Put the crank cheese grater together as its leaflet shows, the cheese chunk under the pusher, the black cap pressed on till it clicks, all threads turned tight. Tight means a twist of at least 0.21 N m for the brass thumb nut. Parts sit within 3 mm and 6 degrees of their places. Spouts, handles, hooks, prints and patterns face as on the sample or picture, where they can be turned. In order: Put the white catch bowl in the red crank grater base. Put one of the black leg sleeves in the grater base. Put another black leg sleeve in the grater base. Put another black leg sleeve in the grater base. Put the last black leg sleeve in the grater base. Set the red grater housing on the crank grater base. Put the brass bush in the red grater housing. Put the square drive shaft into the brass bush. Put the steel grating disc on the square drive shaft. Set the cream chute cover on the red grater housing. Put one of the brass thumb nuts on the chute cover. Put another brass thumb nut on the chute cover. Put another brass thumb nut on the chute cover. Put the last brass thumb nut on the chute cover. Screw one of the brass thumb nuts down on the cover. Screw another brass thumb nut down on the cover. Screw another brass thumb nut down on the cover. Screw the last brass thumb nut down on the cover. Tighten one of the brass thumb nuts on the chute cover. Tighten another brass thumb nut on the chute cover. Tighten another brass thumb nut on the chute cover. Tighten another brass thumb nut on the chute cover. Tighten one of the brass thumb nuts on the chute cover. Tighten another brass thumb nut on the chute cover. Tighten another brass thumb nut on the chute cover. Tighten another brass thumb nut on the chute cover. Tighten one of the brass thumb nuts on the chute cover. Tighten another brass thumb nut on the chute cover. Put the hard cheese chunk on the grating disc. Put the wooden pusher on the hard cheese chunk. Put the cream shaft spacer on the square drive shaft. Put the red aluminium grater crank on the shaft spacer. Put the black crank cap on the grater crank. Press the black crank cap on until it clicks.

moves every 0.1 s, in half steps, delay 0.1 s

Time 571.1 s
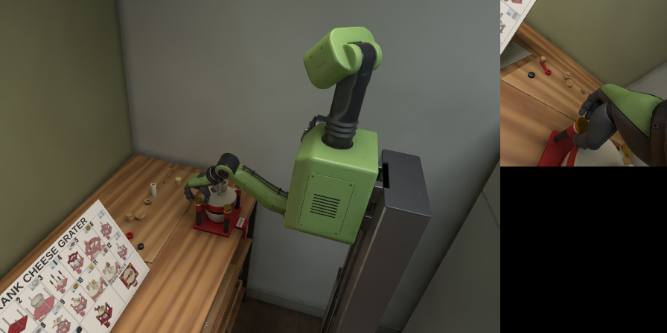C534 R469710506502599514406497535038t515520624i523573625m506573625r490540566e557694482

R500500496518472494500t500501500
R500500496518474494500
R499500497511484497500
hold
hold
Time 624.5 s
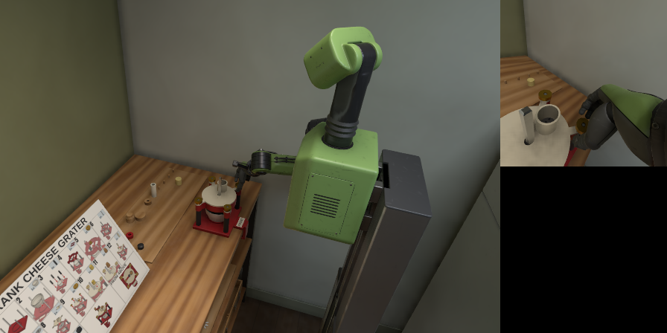C534 R506710534476597503498497600039t515520625i524574625m506574625r490540566e592671515

R492498498502486473500t500502500i500498500m500499500r499500500
R494500499501482475500t500504500i500498500m500498500r500500499
R496500500502480478500t500497501i500502501m500500501r500500501
R497500501503478480500i500502500
R498500499503474483500
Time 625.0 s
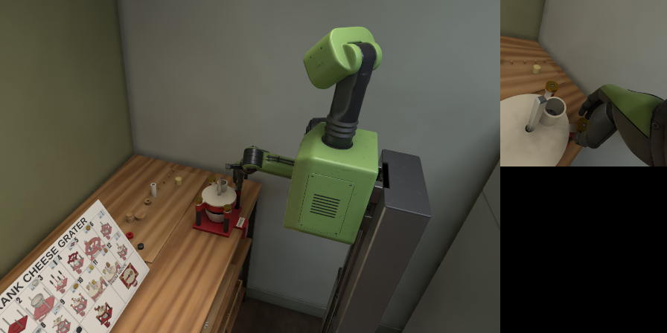C534 R505710534498600503481497598035t515523624i524572626m506572625r490540566e584676512

R497500498505474484500
R497500498504474486500t500499500
R497500498506474487500
R499500497506472487500
R499500497506472487500
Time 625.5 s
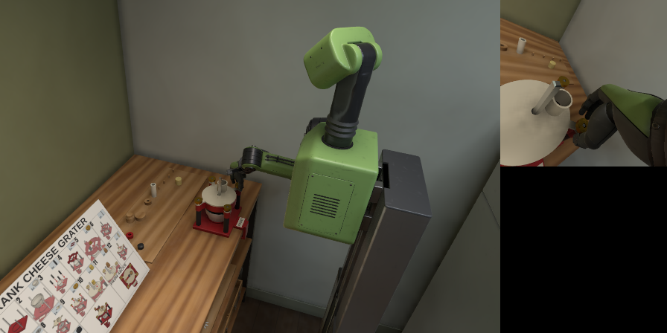C534 R505710534510599509457496590037t515521624i524573625m506573625r490540566e584676512

R498500496506472490500
R498500496506474490500
R499500497506472490500
R499502497506474490500
R499502497503484495500
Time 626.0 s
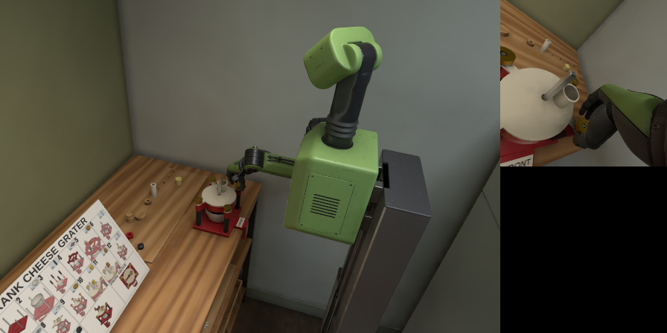C534 R505710534517597518436497576037t515521624i524573625m506573625r490540566e586675512

hold
R500500500500500500500
R500500500500500500500
Rt500504500i500496500m500496500
Rt500505500m500495500
R501498498t500505500i500496500m500495500
Rt500504500i500496500m500495500
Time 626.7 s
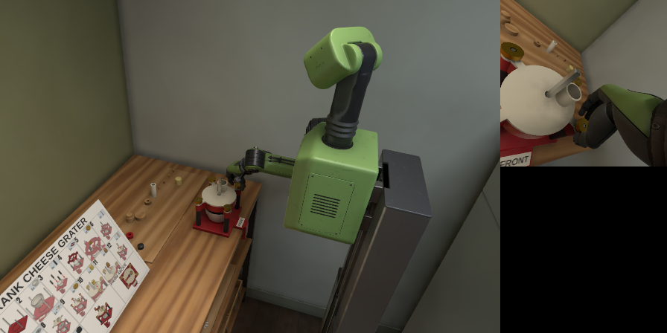C534 R505710534517597519434497575031t515524624i524570625m506569625r490540566e587675512

Rt500499500i500496500m500495500
Ri500496500m500499500
R500500500500502500500i500496500
R502500501498512503500i500496500m500500499
R501500503493522507500i500495500
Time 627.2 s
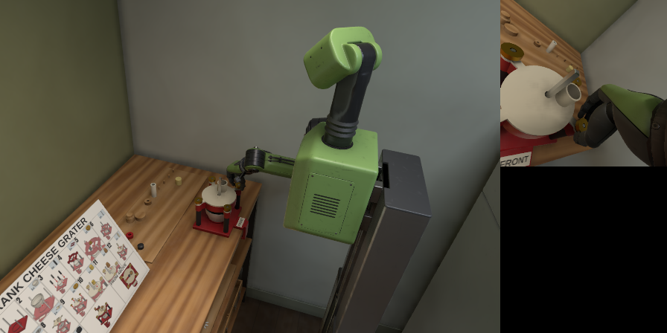C534 R505710534517597519434497575026t515524625i524564625m506567626r490540566e587675512

R501500503494526510500t500507498i499498499m500496498
R502498501494528510500t501518496i499493498m500490497r500500498
R503498502494528510500t502519495i499493497r500500497
R502498501494528513500t502520495i498491497m500490497
R503498502494528513500t502520494i498491497m499489496r500500497
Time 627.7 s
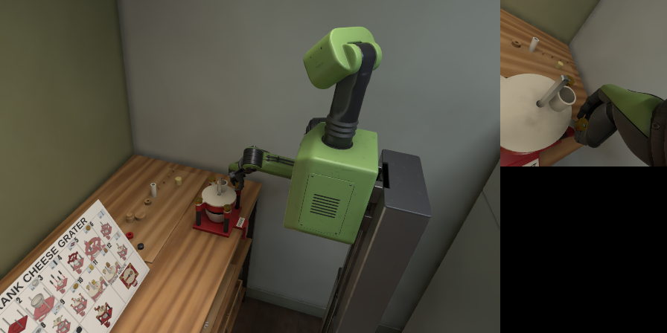C534 R505710534511599509456497590021t515527624i524562625m507565625r490540563e584677512

R503498502494528513500t502522493i498490496m499487495r500500497
R503498502496526514500t503525491i498488496m499486494
R505498503496526514500t504527489i498487495m499484493r500501497
R506498501497526517500t505527490i498488496
R506498501497524520500i498489496r500501497
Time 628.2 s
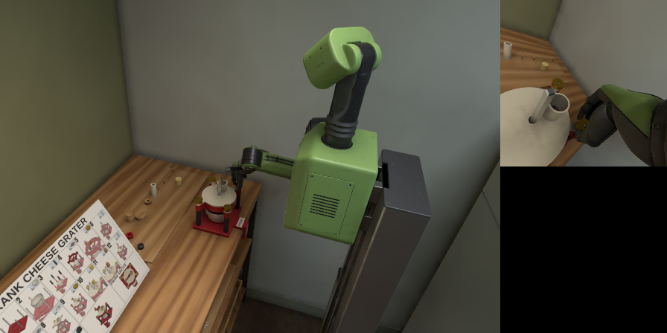C534 R505710534499600503479497598018t514529624i524560624m506565625r490541559e584676512

R508498502497522520500
R509498501498520522500
R509500501499516525500r500501499
R511500502498512527500
R509500501498506518500t508528489i498491496r500501499
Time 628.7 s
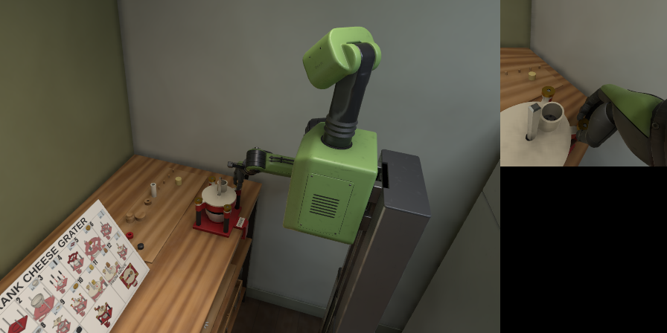C534 R505709534479598503497496600018t512529624i524559624m506565625r490542557e591672515

hold
hold
Rt506521493i498493497m500488495
Rt502507498i499498499m500496498
Rt500499500i500501500m500501500
Rt500498500i500502500m499502500
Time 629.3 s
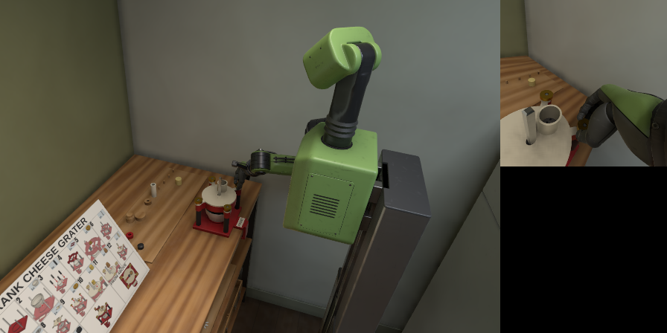C534 R505709534473596503499497600020t512528624i524560624m506566625r490543556e593670515

Rt500497500i500503500m499503500
Rt500497500i500503500m500504500
Rt501492500i500512500m500508500r500498504
R500498500500500500500t502494500i500514500m501506500r500497506
Ri500510500r500498507
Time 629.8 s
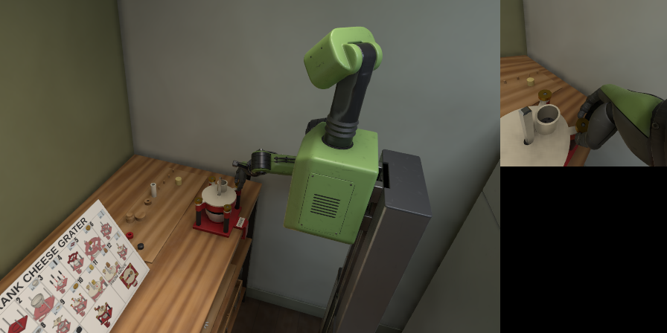C534 R506710534474596503499497600031t512523624i524566625m506571625r490542557e593670515

Ri500503500r500500506
hold
Rt501500501i500499501
Rr500500501
hold
hold
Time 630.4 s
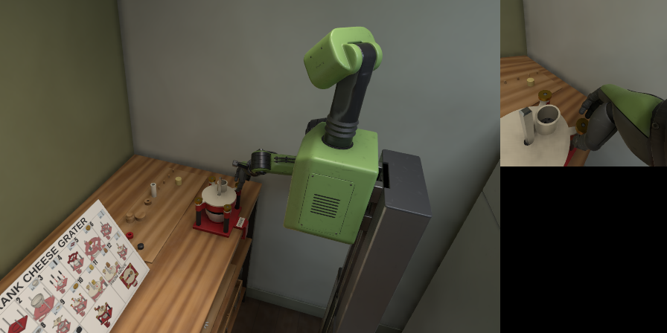C534 R505709534474596503499497600041t515519625i524575626m507575625r490540566e593670516

R498500499500498488500t500501500i500499500
R496500500500492477500t501506499i499496499m500498499
R494500499502486473500t500502500i500498500m500498500
R494500499501482475500t500505499i500497500
R496500500502480478500t500499500i500501500
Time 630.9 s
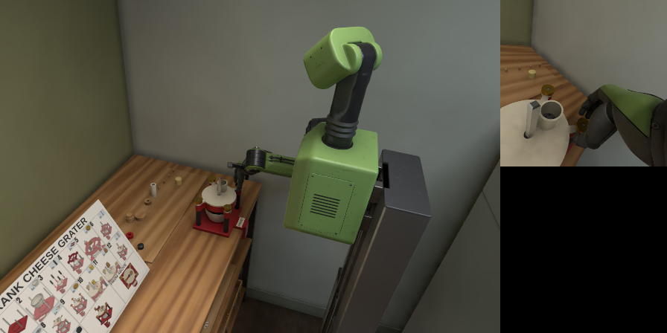C534 R505710534491600503489496599036t515522624i524572625m506573625r490540566e586675513

R498500499503478480500
R497500498503476483500i500501500
R497500498505474484500
R497500498505474484500t500499500
R497500498506474487500
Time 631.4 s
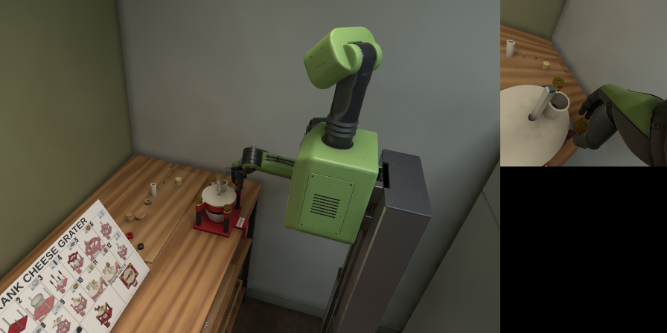C534 R505710534505600505469497595036t515522624i524573625m506573625r490540566e584677512

R497500498506472487500
R499500497506472487500
R499500497506472490500
R499500497506472490500
R499500497506472490500
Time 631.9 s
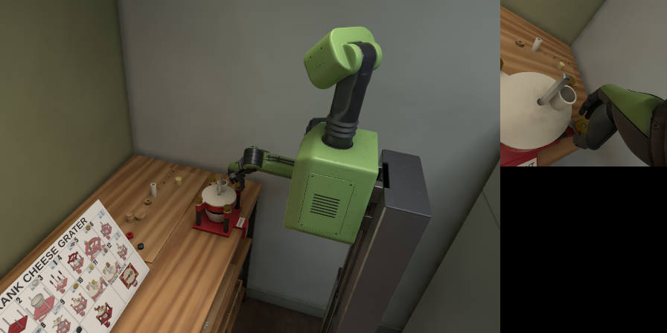C534 R505710534514598513446496584037t515521624i524573625m506573625r490540566e585676512

R500500496506474490500
R499500497503484495500
hold
R500500500500500500500
hold
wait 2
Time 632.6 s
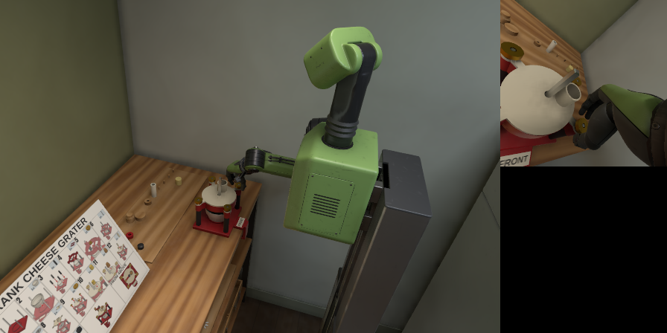C534 R505710534517597520434497575037t515521624i524573625m506573625r490540566e587675513

R498502499t500504500i500495500m500495500
hold
Rt500504500i500495500m500495500
Rt500504500i500495500m500495500
Rt500501500i500495500m500495500
R500500500499502502500t500498500i500495500m500495500
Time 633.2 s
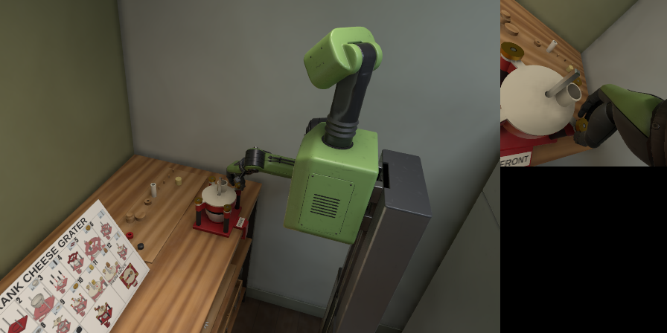C534 R505710534517597519434497575026t515525624i524566625m506566625r490540566e586675512

R500498500497512505500i500495500m500501500
R502498501493522507500t500499500i500495500m500501500
R502500501492528509500t500506499i499497499m500496498
R503500502494528510500t501517496i498493497m499490496r500500498
R503500502494528510500t502526492i498488495m499485494r500500497
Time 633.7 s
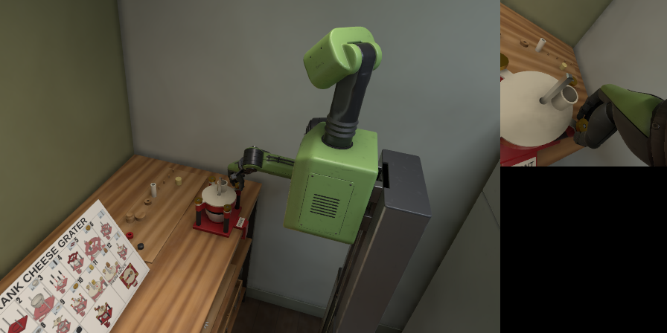C534 R505710534513598512449497586022t515526624i524561625m507566625r490540565e585676512

R503498502495528511500t503529489i498485494m499483493
R505498503494526513500t503527490r500500497
R505498503496526514500t502527490m499483493r500500497
R507498504496528514500i497490496m499482493
R508498502496528514500r500501497
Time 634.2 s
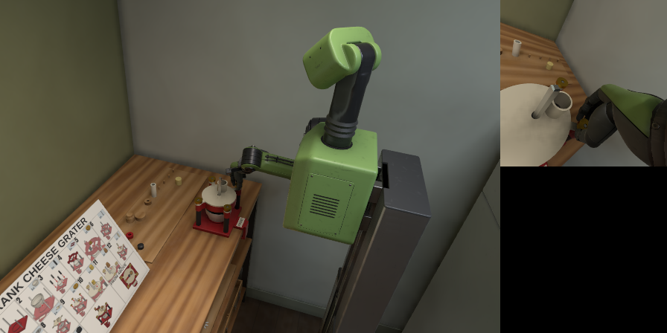C534 R504710534504600505470496595017t515529623i524556624m506565625r490540561e584677512

R508498502497526517500
R511498502497524517500
R511498502497524520500t506527490i498492497r500501498
R512500503498522522500
R513500501499516525500
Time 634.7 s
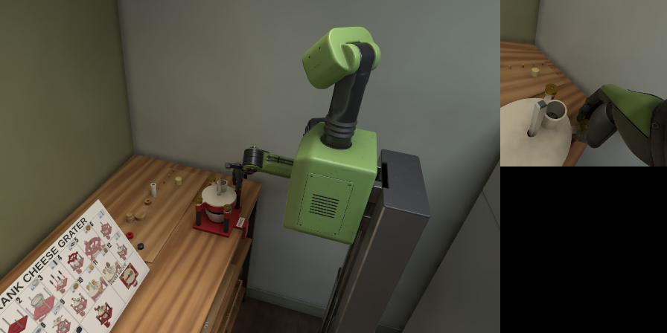C534 R504710534486599502494497600017t512529623i524556624m506565625r490542557e587675513

R513500501499512525500t508527490m499481492r500501499
R512500500498506518500
hold
hold
hold
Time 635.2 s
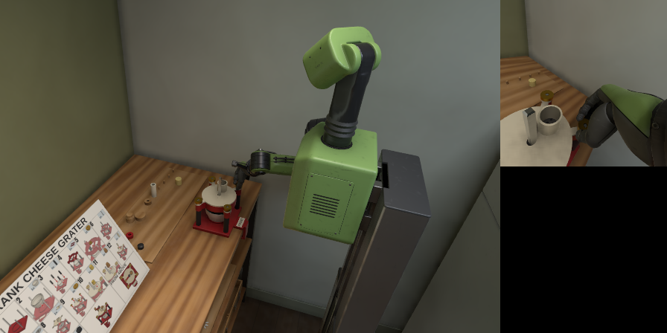C534 R504709534473596503498497600017t513529623i524557624m507565625r490543556e592670515

Rt504515496i498495498m499490496
Rt500499500i500499500m500499500
Rt500498500i500501500m500501500
Rt500498500i500502500m500502500
Rt500497500i500503500m500503500
Rt501493500i501511500m500508500r500499502
Rt501492500i501515499r500498506
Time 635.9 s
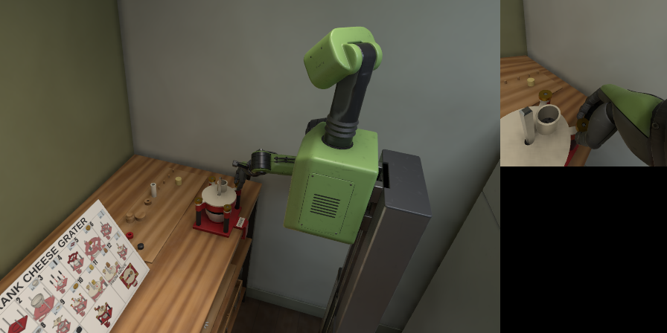C534 R505710534473596503499497600029t513523624i525564625m507570626r490543556e593670515

Rt502495500i499514499m499505499r500497507
Ri498506500r500498506
Ri499500501r500499504
hold
hold
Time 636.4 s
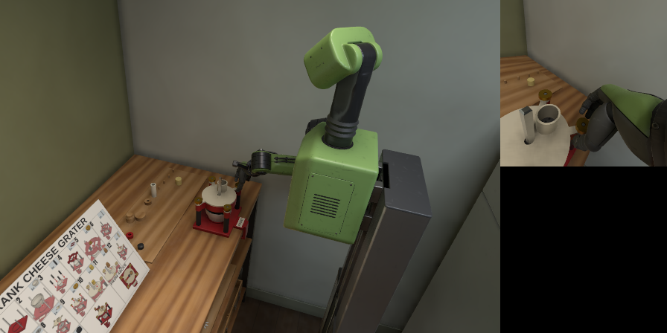C534 R505710534473596503499497600042t515518624i524575625m506575625r490540565e593670515

R497500501500498488500t500502500m500499500r500500501
R496500500501494475500t501511499i499496499m500495499r500501499
R494498499502488473500t500503500i499498500m500499500r500500501
R494498499503482476500t501511498i499493499m500495499r500500498
R496500500502478478500t500496501i500501501m500501501r500500501
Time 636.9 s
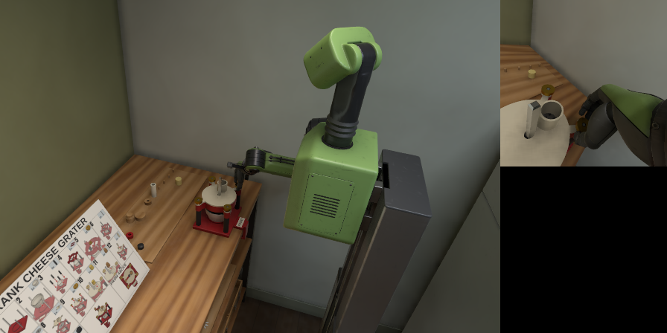C534 R505709534491600503490496599032t515525623i523571625m506572625r490540565e586675513

R498500499503476480500
R498500499503476483500t499494502
R497500498505474484500t500497500
R497500498504474486500t500499500
R497500498506474487500
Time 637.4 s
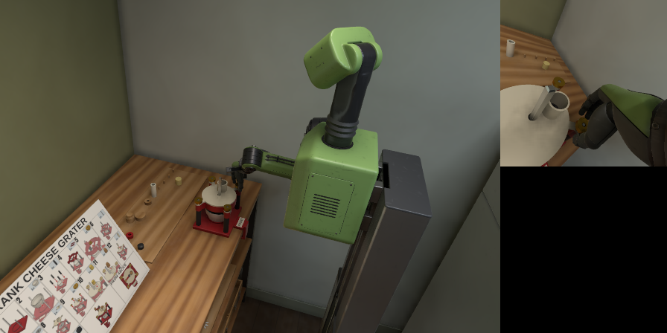C534 R505710534505600505469497595037t515520624i523573626m506573625r490540566e584677512

R497500498506474487500
R499500497506472487500
R499500497507472488500t500501500
R499500497506472490500
R498502496506472490500
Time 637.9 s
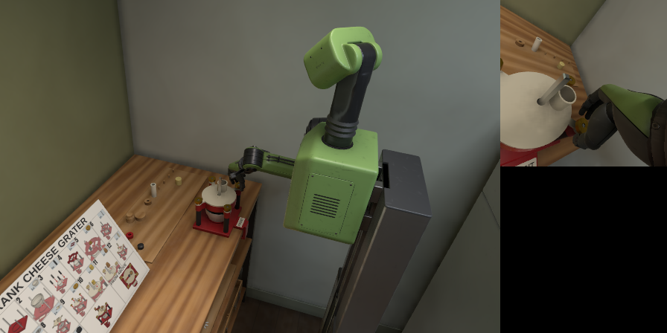C534 R505710534515598514444496582037t515521624i523573626m506573625r490540566e585676512

R499502497506474490500
R499500497
R499500497501494498500
hold
R500500500
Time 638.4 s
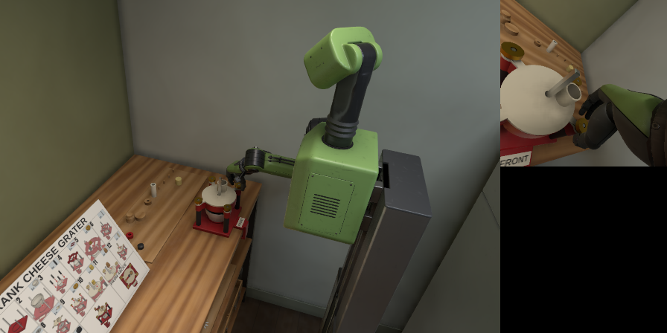C534 R505710534517597520433497575037t515521624i523573626m506573625r490540566e586675512

hold
hold
hold
R502500501
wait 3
Rt500505500i500493500m500495500
R498500499
Rt500505500i500493499m500495500
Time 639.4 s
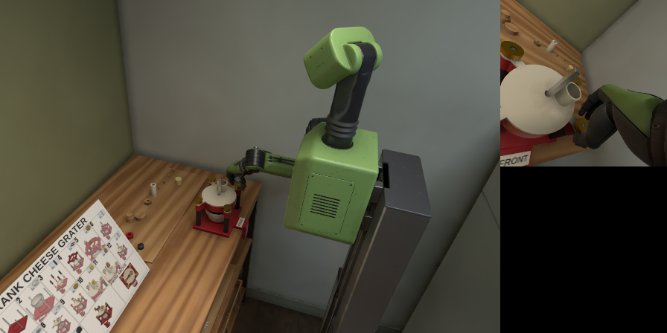C534 R505710534517597520434497575032t515523624i523570626m506570625r490540566e587675513

Rt500504500i500493499m500495500
Rt500499500i500494500m500495500
R500498500499502502500i501500500m500497500
R500500500497512505500t501513497i499496499m500495498r500500499
R502500501493522507500t502525493i498491496m500490495r500500497
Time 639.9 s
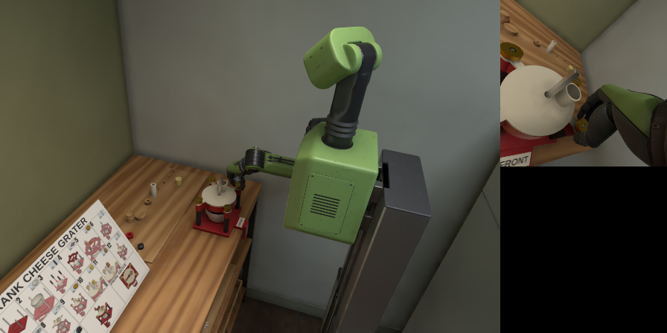C534 R505710534516597518436497577024t515525624i524563625m506565626r490540566e586675512

R502498501494528510500t503528491i498488496m499488494
R501498503493528512500t504523493i498490496r500500497
R501498503493528512500t505525491i498489496m499487495r500500497
R502498504494528510500t507528489i498488495m500487494
R502496504494528513500t508530488i498487495m500486494r500500497
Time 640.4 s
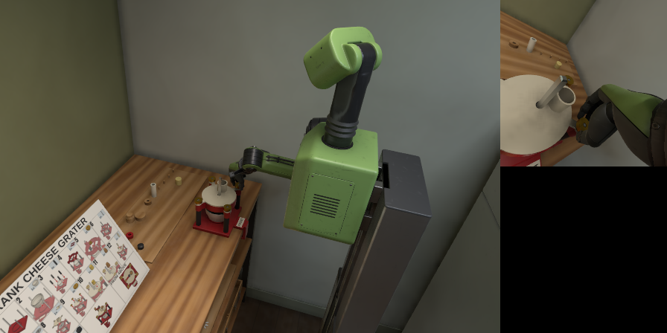C534 R505710534510599508458497591021t511528624i524562625m506565625r490540561e584677512

R502496504496528514500t509530489
R502496504496528514500r500501497
R503496502495526516500t510530489
R503498502497526517500
R506498501497524520500t505527489m499485494r500501498
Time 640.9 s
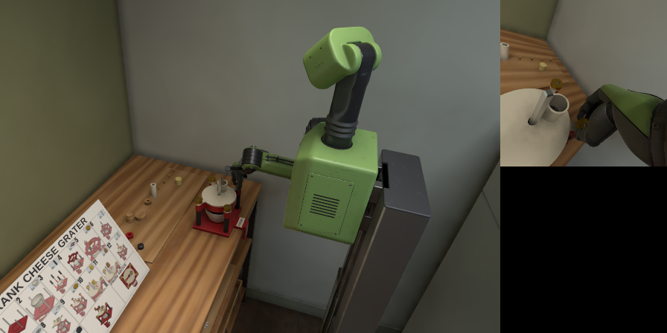C534 R505710534499600503479497598018t516529624i524560624m506565625r490541558e584677512

R508498502497522520500
R508498502498520522500
R509498501499516525500
R511500502499512525500t506528489i498491497m500485494r500501500
R509500501498506518500
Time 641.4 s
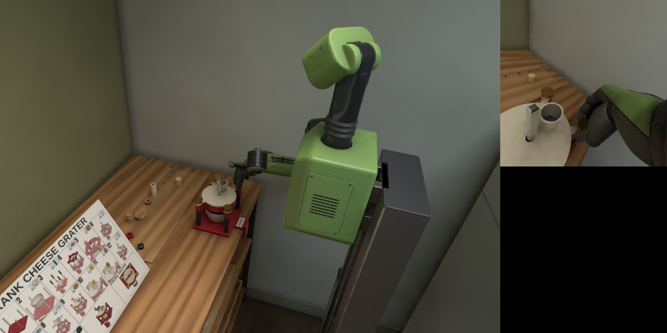C534 R505710534479598503497496600018t514529624i524559624m505565625r490542556e589673514

hold
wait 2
Rt503515495i499496498m500492497
Rt500499500i500501500m500499500
Rt500499500i500502500m500501500
Rt500498500i500503500m500503500
